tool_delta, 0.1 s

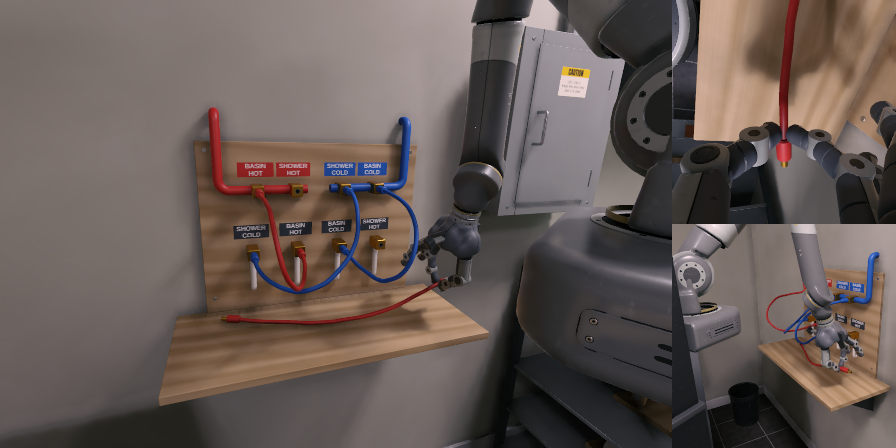R 264 331 758, -9 95 30, -50 -31 81, 3, tips 0 -14 175, 30 94 176, 0 12 177, -30 95 176. Camera 435, 1 25 97, 100 -3 0

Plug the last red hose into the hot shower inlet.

R500500491492504485497t500530483i500500500m500457472r500500500
